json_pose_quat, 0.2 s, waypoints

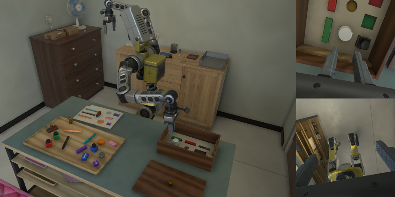R 390 -103 1246, 0 0 -100, 0 -100 0, 110. L -404 488 943, -12 0 -99, -6 100 1, 28. Base. Camera -704 1466 1747, 36 -78 -51, -90 -44 4
{"right": {"position": [0.390, -0.103, 1.246], "rotation": [0.000, 1.000, 0.000, 0.000], "gripper": 0.110}, "left": {"position": [-0.404, 0.488, 0.943], "rotation": [0.060, 0.029, -0.998, -0.001], "gripper": 0.028}, "base": [0.000, 0.000, 0.000]}

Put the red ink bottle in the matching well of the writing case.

{"left": {"position": [-0.354, 0.516, 0.949], "rotation": [0.042, 0.064, -0.997, 0.000]}}
